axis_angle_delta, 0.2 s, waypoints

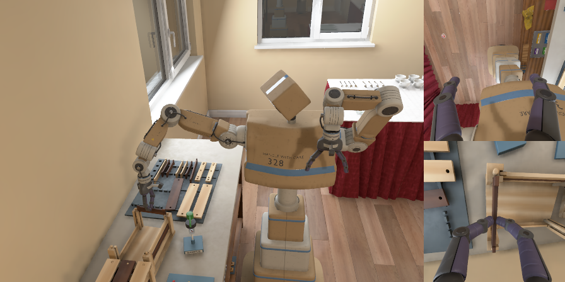R 233 -648 159, 11 7 -99, 99 -11 10, 0, tips 0 -8 145, 0 9 146. L 251 132 438, 0 0 -100, 0 -100 0, 126, tips 0 75 146, 0 -74 147. Base. Camera 1462 -81 1271, -85 -17 -50, -16 98 -6

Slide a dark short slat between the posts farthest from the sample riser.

right position: 0.0 0.0 0.0; rotation: -0.89 0.32 0.32 0.1; thumb: 0.0 2.6 -1.7; index: 0.0 -4.0 -2.9
left position: 0.0 0.0 0.0; rotation: 0.08 -1.00 -0.01 0.1
base: 0.0 0.0 0.0
